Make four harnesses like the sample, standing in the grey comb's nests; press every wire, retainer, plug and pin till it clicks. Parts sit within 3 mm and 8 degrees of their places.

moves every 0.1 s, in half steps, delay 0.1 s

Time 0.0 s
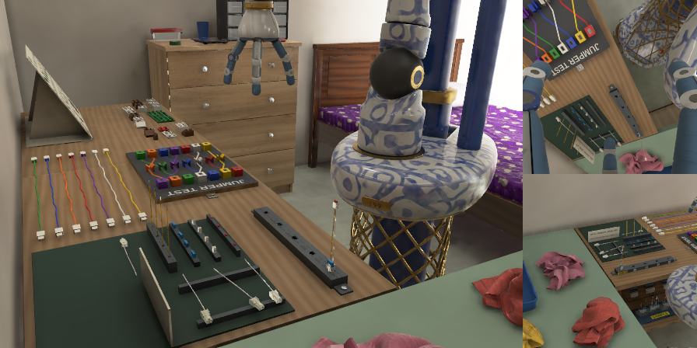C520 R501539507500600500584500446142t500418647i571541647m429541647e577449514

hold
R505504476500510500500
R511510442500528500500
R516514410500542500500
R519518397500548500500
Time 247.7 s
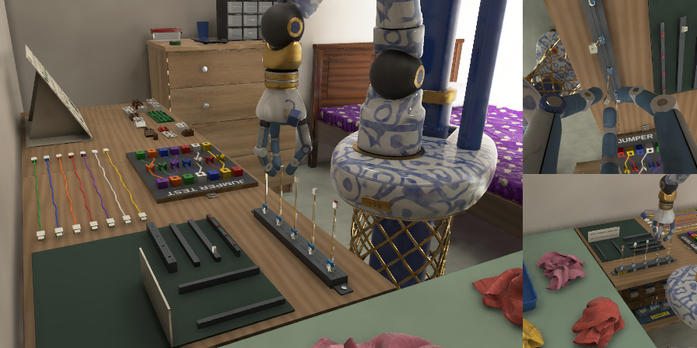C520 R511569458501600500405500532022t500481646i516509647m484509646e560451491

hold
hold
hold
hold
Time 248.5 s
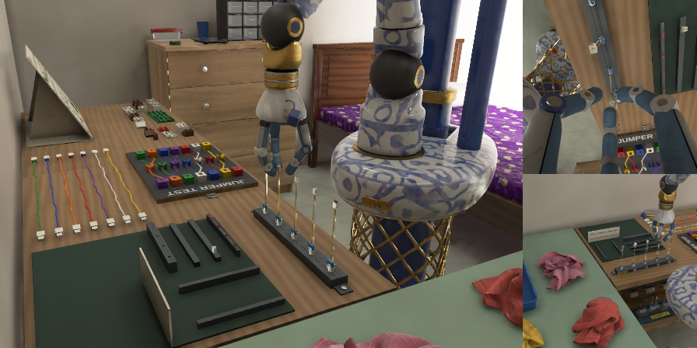C520 R511569458501600500405500532022t500481646i516509647m484509646e560451491

hold
hold
hold
hold
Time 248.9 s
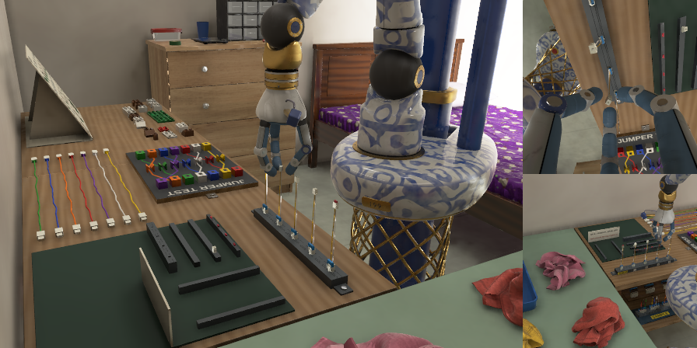C520 R511569458501600500405500532022t500481646i516509647m484509646e560451491

hold
hold
hold
hold
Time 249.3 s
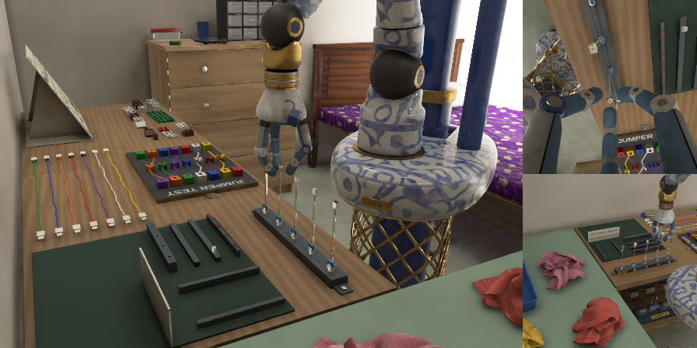C520 R511569458501600500405500532022t500481646i516509647m484509646e560451491

hold
R500500500500492500500
R500500500500484500500
R500502500500482500500
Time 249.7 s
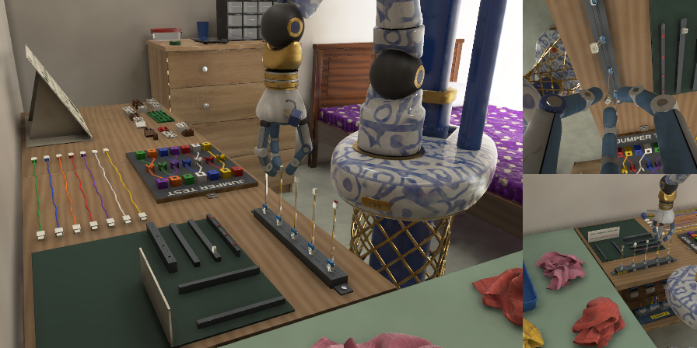C520 R511569458501600500404500529022t500481646i516509647m484509646e560451491

R500502500500482500500
R500502500500480500500
R500502498500480500500
R500502498500482500500
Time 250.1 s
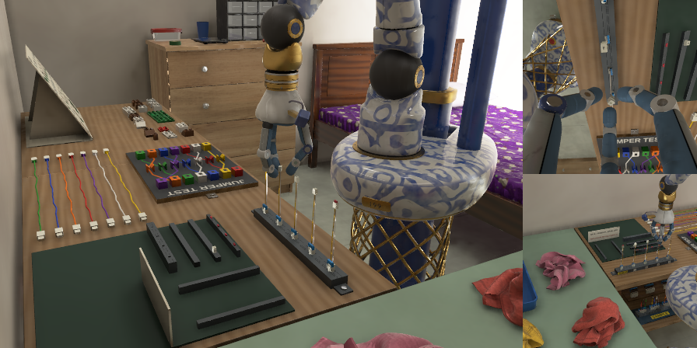C520 R511570458501600500401500515022t500481646i516509647m484509646e559451490

R500502498500482500500
R500500500500480500500
R502500500500480500500
R501502498500480500500
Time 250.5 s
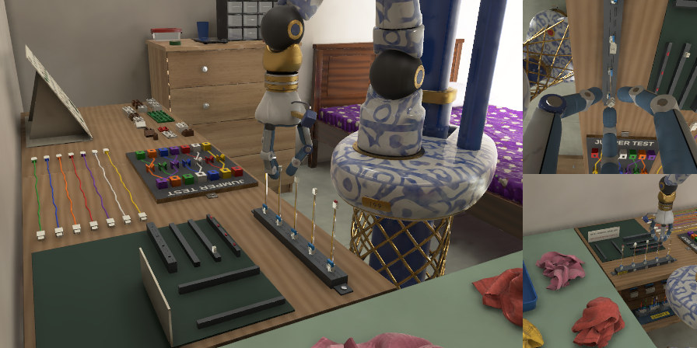C520 R511570457501600500400501501022t500481646i516509647m484509646e559452490

R500502498500482500500
R500502498500482500500
R500500500500482500500
R500502500500480500500
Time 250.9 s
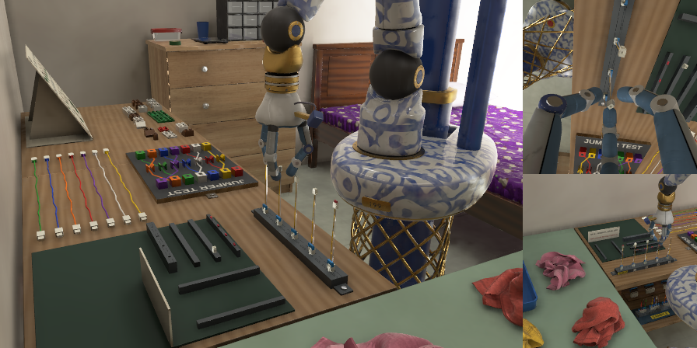C520 R511571457501600501401501487022t500481646i516509647m484509646e559452490

R500502500500480500500
R500502500500482500500
R500500498500482500500
R501502498500480500500
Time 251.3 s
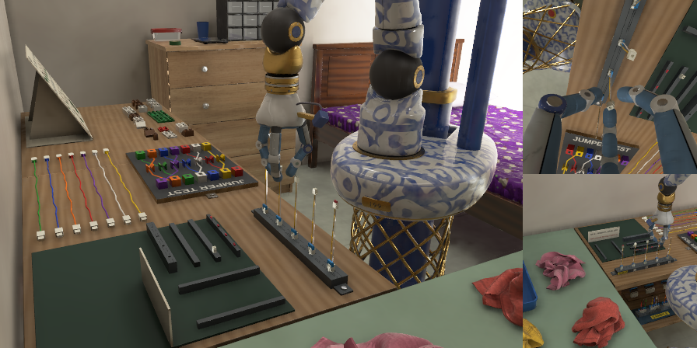C520 R511571457500600501404501474022t500481646i516509647m484509646e558452490

R501502498500480500500
R500502500500482500500
R500500500500482500500
hold
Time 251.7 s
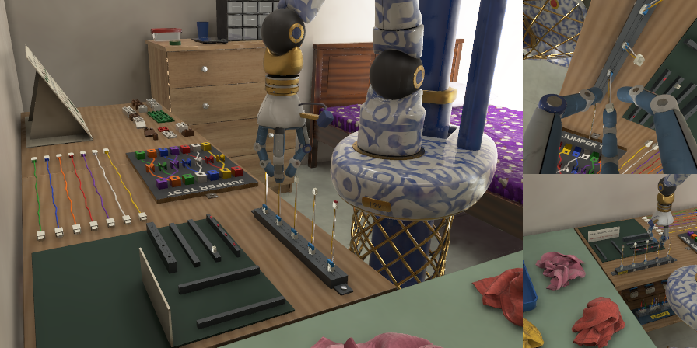C520 R511571457500600501408501460022t500481646i516509647m484509646e558452489

hold
R500500500
hold
hold
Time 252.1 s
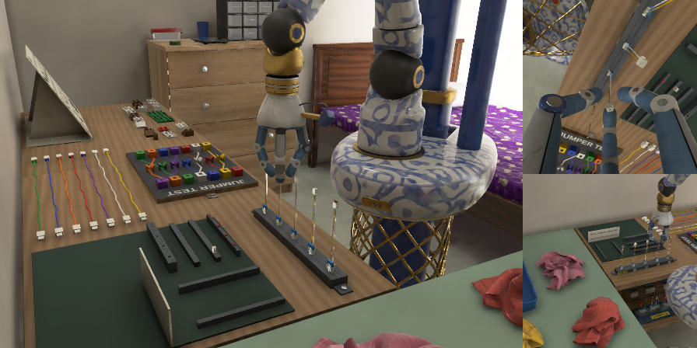C520 R511571457500600501410501457022t500481646i516509647m484509646e558452490

hold
hold
hold
hold
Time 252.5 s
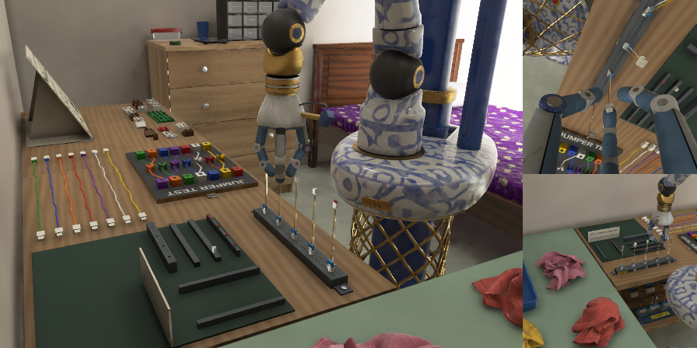C520 R511571457500600501410501457022t500481646i516509647m484509646e558452490

hold
hold
Rt500504500i496498500m503499500
Rt500505500m504498500
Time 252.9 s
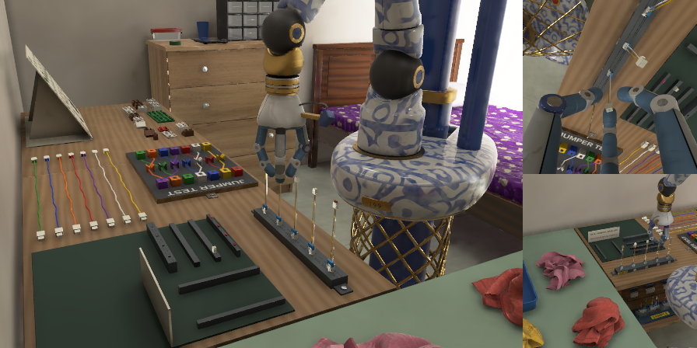C520 R511571457500600501410501457022t500481646i516509647m484509646e558452490

Ri495498500
Rt500505500i495497500m504498500
Rt500505500i495497500m504498500
Rm504498500
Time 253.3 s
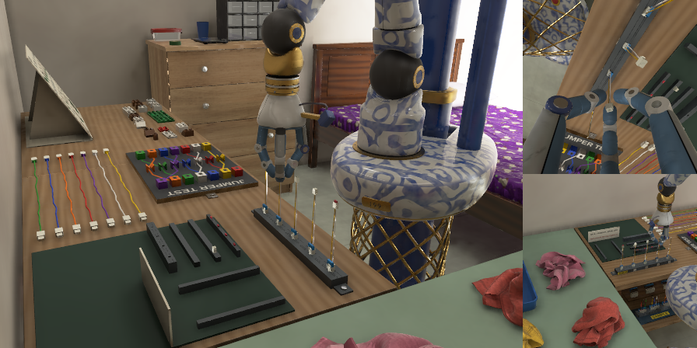C520 R511571457500600501410501457010t500487646i511506647m488507646e558452490

Rt500504498i494496497m506497497
Rt500501500i499499500m500499500
Rm500499500
Ri499500499m500499500
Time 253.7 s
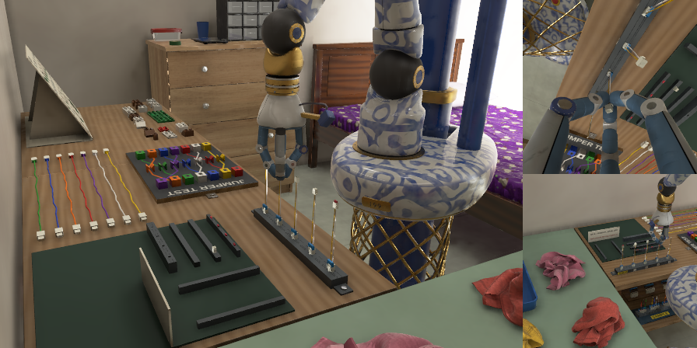C520 R511571457500600501410501457002t500491646i507504646m492505646e558452490

Ri501501500m500500501
hold
Ri501501501
Rm501500500
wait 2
R493500497501498496500
R486500493504498491500
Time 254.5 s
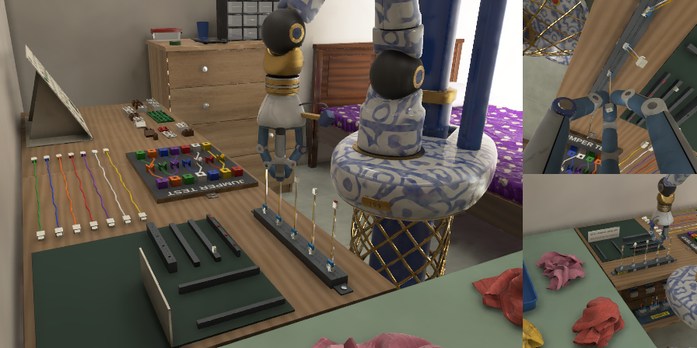C520 R511571457500600501410501457004t500491647i508505647m492505647e558452490

R484502491506500488500
R486502491506500488500
R491500496
hold
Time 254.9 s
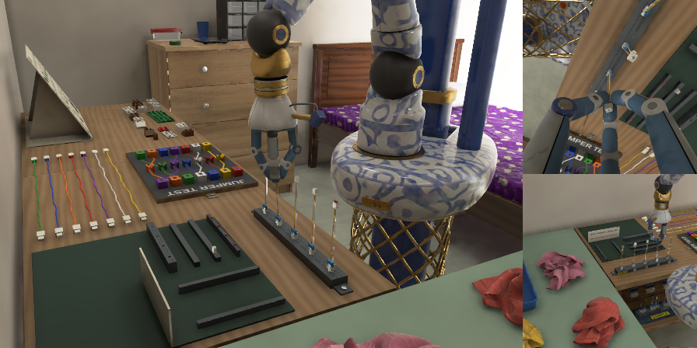C520 R508572455508600504410509457004t500490647i508505647m492505647e553454485

hold
hold
Rt500502499
Rt500503499
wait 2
R500496498t500504499
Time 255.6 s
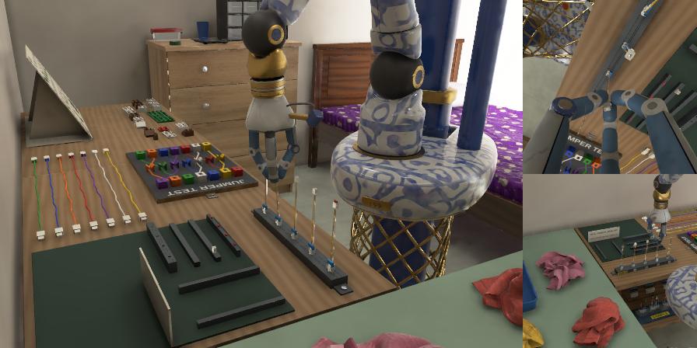C520 R508572455509600504410510457004t500489647i508505647m492505647e552454485

R500494498t500504498
hold
R498496500
hold
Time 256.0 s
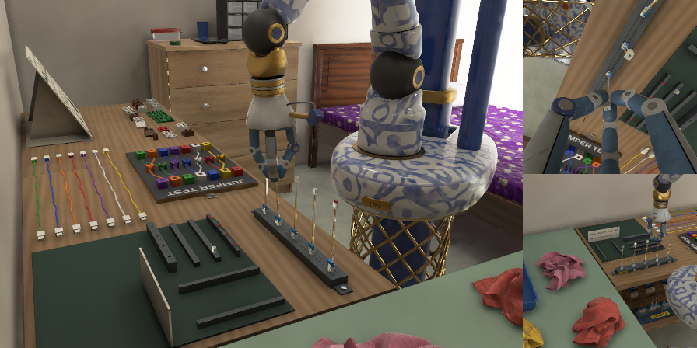C520 R508571455509600504410510457004t500489647i508505647m492505647e553454485

Rt500505498
hold
Rt500505497
hold
Rt500505497
hold
R500496500
R500494500
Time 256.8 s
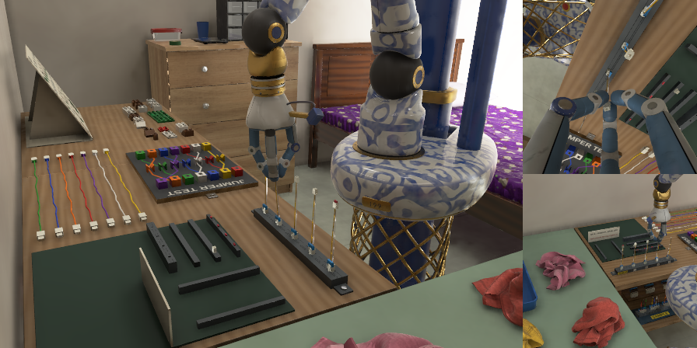C520 R508571455509600504410510457004t500490647i508505647m492505647e553454485

hold
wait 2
Rt500505497
Rm501499499
hold
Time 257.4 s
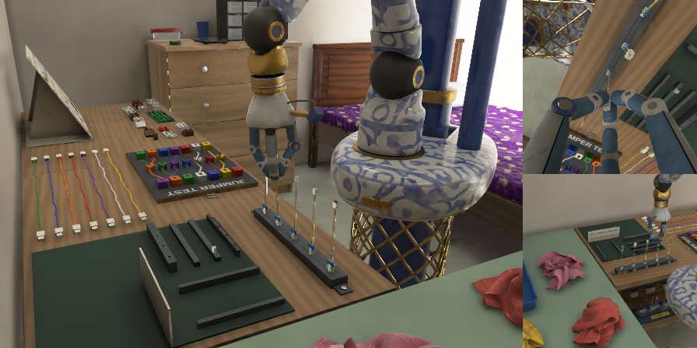C520 R508570455509600504410510457004t500490646i508505647m491505647e553454486

Rt500505498
Rm502499499
hold
R498494500
Rm502498499
R500494500
Rm503498498
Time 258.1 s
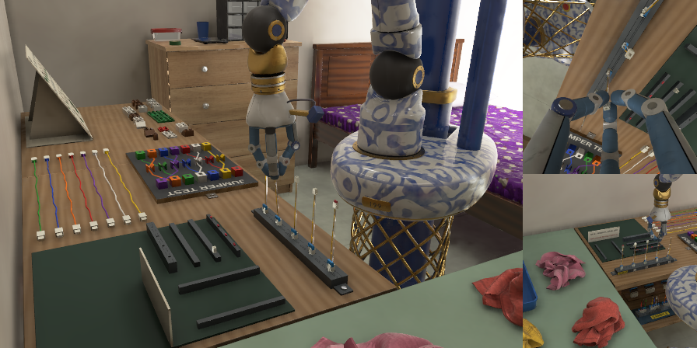C520 R508570455509600504410510457004t500490647i508505647m491506647e553454486

hold
Rm504497498
hold
Rm504497498
Rm504496497
hold
Rt500502498i502501500m502497497
R500500502t500495498i507504500m497501497
R502500501t500493498m495502497
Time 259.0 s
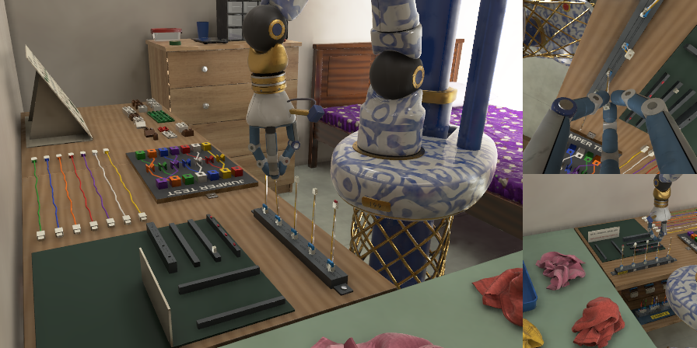C520 R508570455509600504410510457005t500491647i509505647m490506647e553454486

R502500501t500493499m495502498
Rt500495501m496503501
Rm497502502
hold
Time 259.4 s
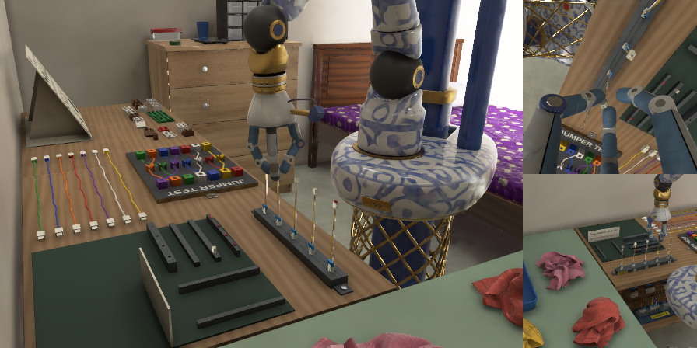C520 R509570455509600504410510457018t500483645i515509647m486508644e554454486

Rt500500501
Rm500500501
hold
R505500503497500505500
R510502506496500509500
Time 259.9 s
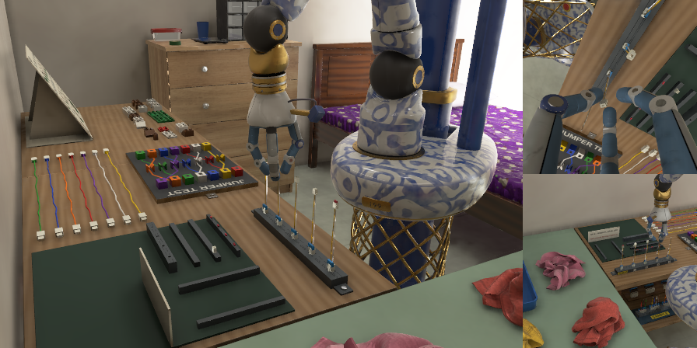C520 R509570455508600504410509457020t500482647i515509647m484509647e554454486

R512502507494500512500
R510504506494506512500
R505504505496540507500
R503504503499578502500
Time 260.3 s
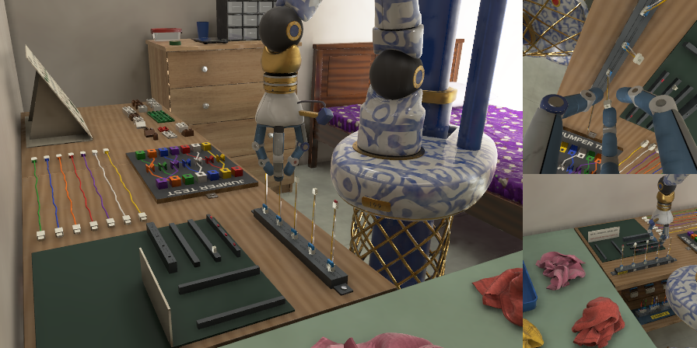C520 R511571457500600500408500461020t500482647i515509647m484509647e558452490

R502504500500598500500
R502504500500594500500
R502502500500560500500
hold
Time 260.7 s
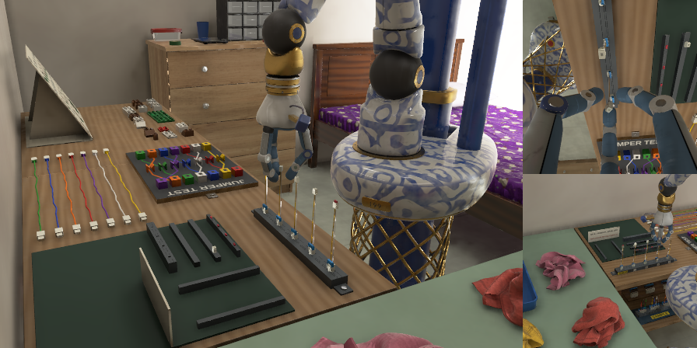C520 R511572457500600500403500524020t500482647i515509647m484509647e559452489

R500498500500504500500
hold
hold
Rt500503500i497498500m503499500
Rt500505500i495497500m505498500
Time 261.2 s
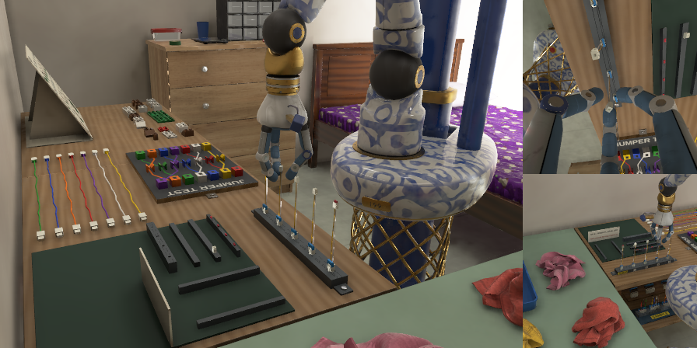C520 R511571457500600500404500528020t500482647i515509647m484509647e559452489

Rt500505500
Rt500505500i495497500m505497500
Rt500505500i495497500m505497500
Rt500505500i495497500m505497500
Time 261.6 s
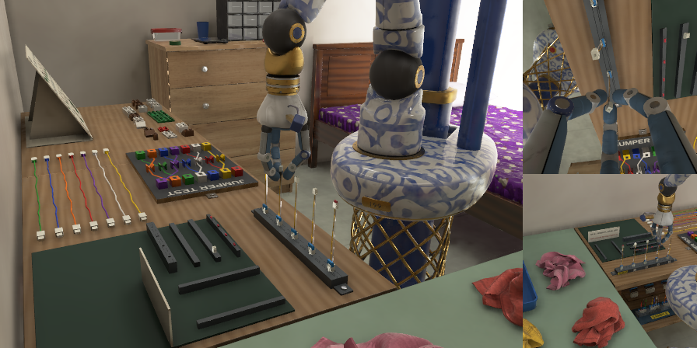C520 R511571457500600500404500528008t500488647i510506647m489506647e559452489

Rt500505500i495497500m505497500
Rt500505500i496497499m505497499
Rt500502498i495497497m504497497
Rt500505496i492495494m508495494
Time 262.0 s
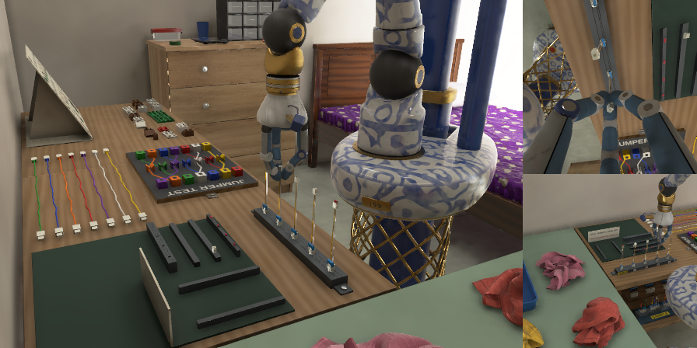C520 R511571457500600500404500528000t500493648i507504648m493504648e559452489

Rt500506495i490494493m509495494
Ri492495494m508496495
Ri492495495m507497496
hold
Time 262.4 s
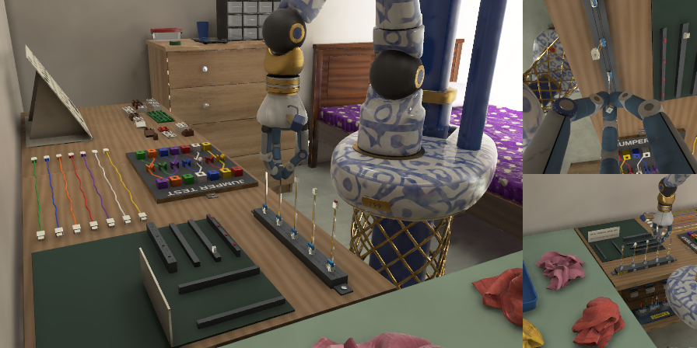C520 R511571457500600500404500528000t500492646i505503646m494503646e559452489

hold
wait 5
R492502502499500494500
R482502504497500486500i493493495m506496496
R479502507496500482500
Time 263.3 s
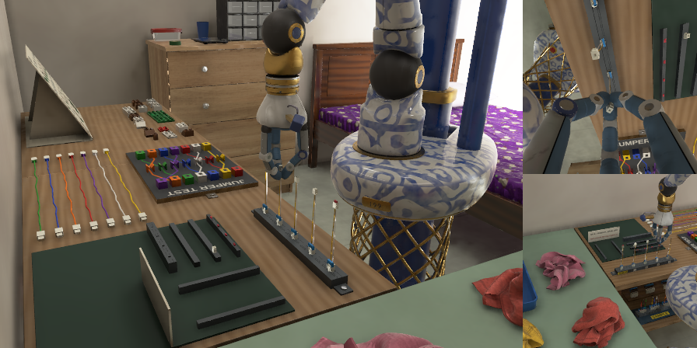C520 R511572457501600499404501528000t500492646i505504646m495503646e558452489

R481502506494500485500
R488500503496500491500
hold
hold
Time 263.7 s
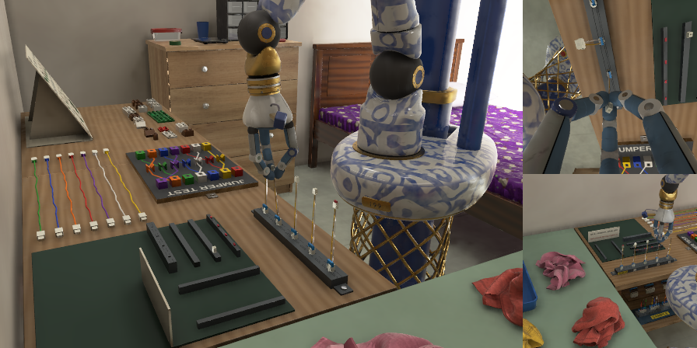C520 R507572458512599496405512528000t500492646i506502646m494503646e552454487

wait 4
R499498502
R499494502
hold
hold
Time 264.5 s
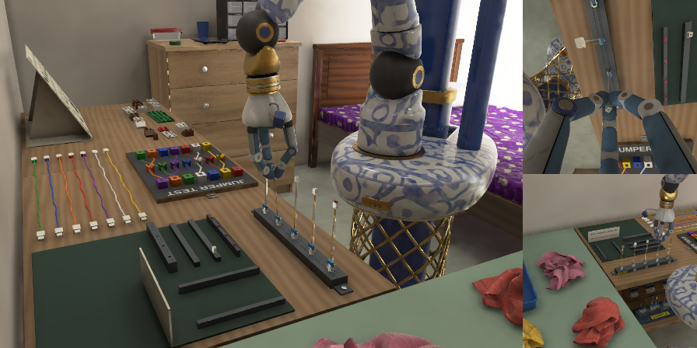C520 R507572458512599496405512528000t500491646i506502646m494503646e553454487

Rm505496497
hold
hold
R500494502
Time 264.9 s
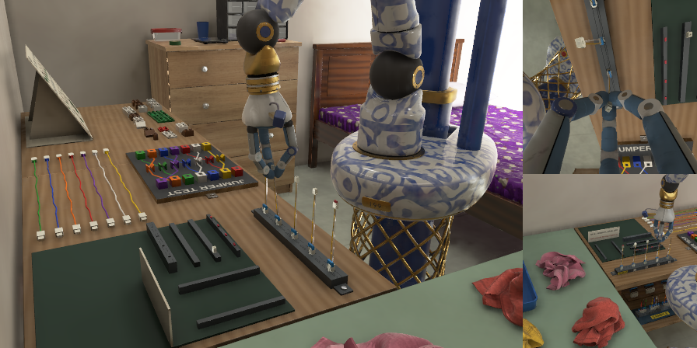C520 R507571458512599496405512528000t500491646i506502646m494503646e553454487

R499492502
hold
hold
hold
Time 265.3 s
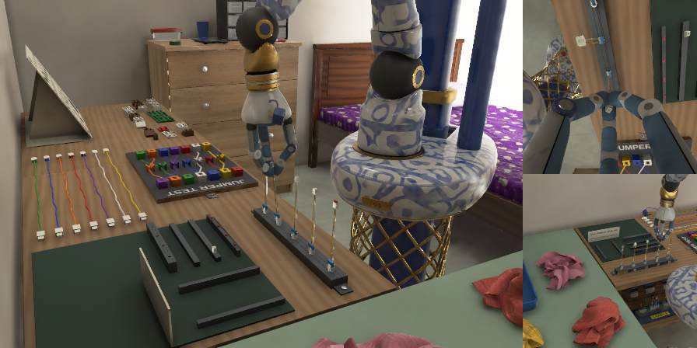C520 R507570458512599496405512528000t500492646i506502646m494502646e553453487

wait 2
R506500499i494495496
R510502498t500507497m505497497
R510504498i495496496
R503504497t500506497
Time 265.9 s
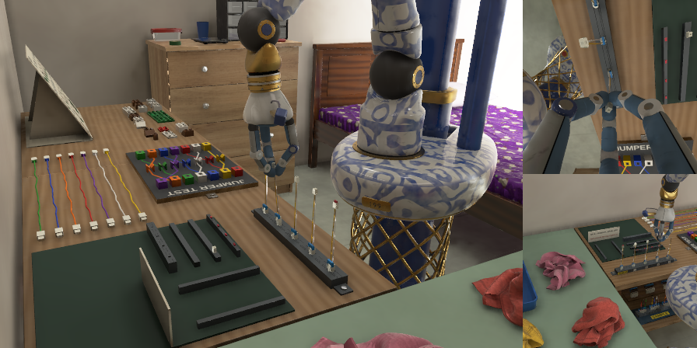C520 R508571458512599496405512528000t500492646i506502646m494503646e554453488

R501506498m504497497
R500506500
R499504502i494495497
R495502503m504498498
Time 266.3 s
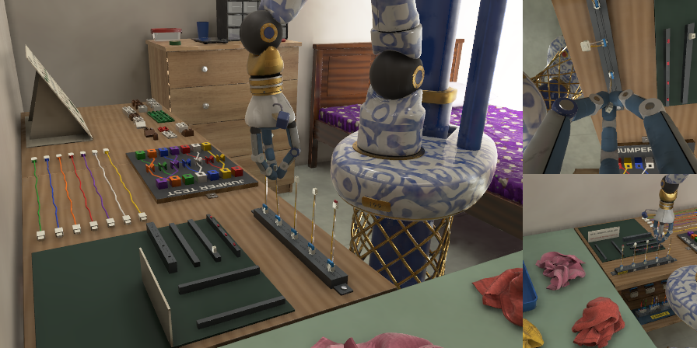C520 R509572458512599496405512528000t500492646i506503646m494502646e553453487

R493502504
R495502503
R497502503
hold
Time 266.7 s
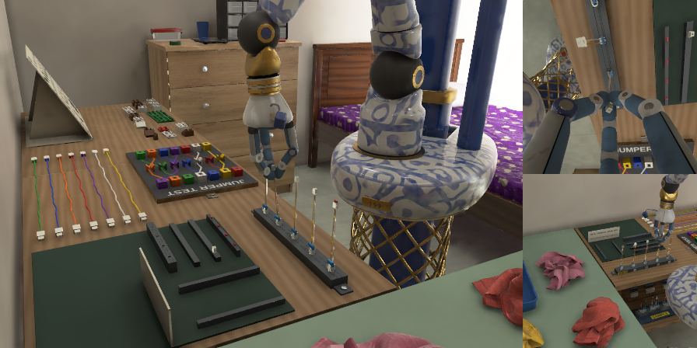C520 R508572458512599496405512528000t500492646i506502647m494502645e553454487

hold
R498500500m502499499
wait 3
R498496500
R496494501
R496494501
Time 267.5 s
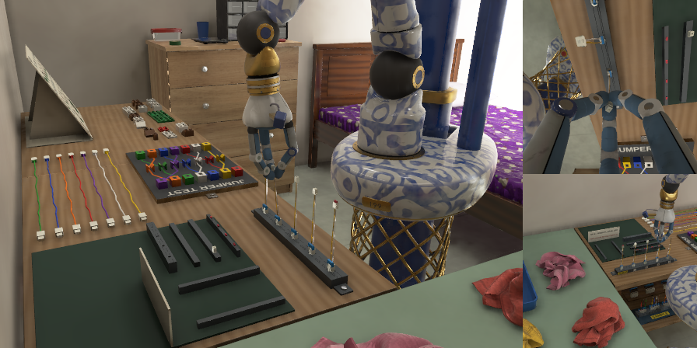C520 R508572458512599496405512528000t500491646i506502647m494502646e553454487

hold
hold
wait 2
R497494503
R495492503
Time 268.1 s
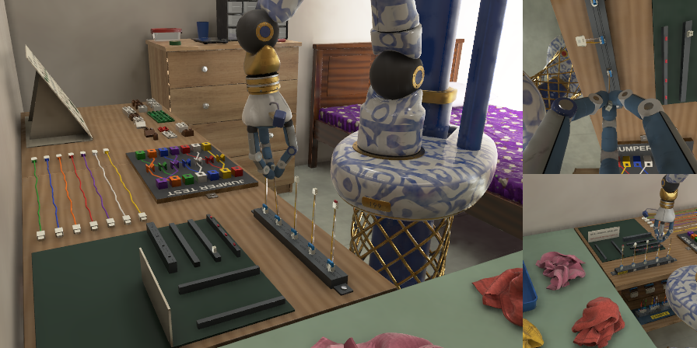C520 R507571458512599496405512528000t500491646i507502647m494503646e553454487

hold
R496494501
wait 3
R496492501
R495490503
